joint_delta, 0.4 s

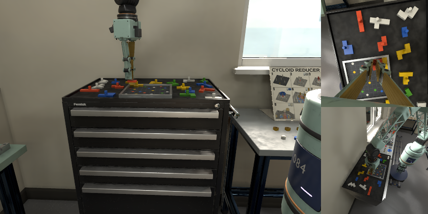R joints 42 43 94 1 42 -26, 650 -549 76, 1 0 -100, -28 -96 -1, 11. Torso joints 217. Base. Camera 454 425 232, 5 -95 -31, -100 -5 0

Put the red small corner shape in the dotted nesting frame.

R499500500491499518489
